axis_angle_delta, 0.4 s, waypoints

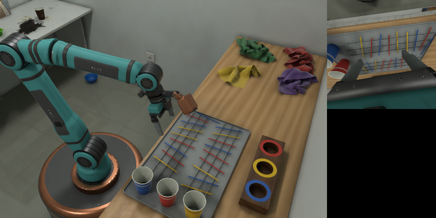R 379 241 151, 25 15 -96, -49 87 1, 110. Camera 1030 -277 977, -59 46 -67, 61 79 0

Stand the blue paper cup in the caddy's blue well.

position: 2.7 -17.9 -1.3; rotation: 0.50 -0.86 0.12 30.7
